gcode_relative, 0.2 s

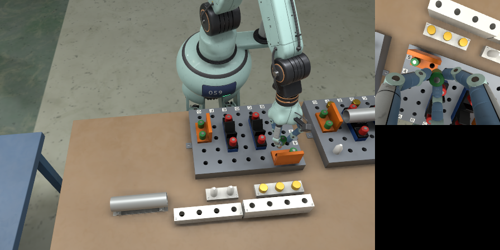R 436 127 171, 22 7 -97, -18 -98 -11, 20, tips 0 -19 146, 15 9 146, -15 8 146. Base. Camera 921 -195 961, -59 4 -81, 10 99 -3

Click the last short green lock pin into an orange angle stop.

G91 G1 X-9.4 Y10.5 Z-24.5 A0.0 B-0.4 C-7.0 S5.1
